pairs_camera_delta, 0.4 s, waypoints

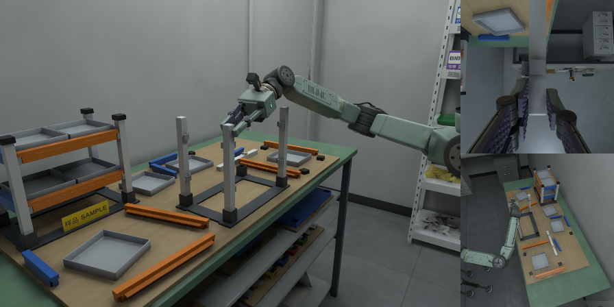R 6 -60 815, -55 61 -57, 80 17 -58, 19. Base. Camera 461, -1 -95 -31

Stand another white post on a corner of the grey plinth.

position x=+0 y=+0 z=+0 rotation rx=+0.1 ry=-0.1 rz=+0.1 grip=+22 | base forward=+0 left=+0 turn_left=+0.0
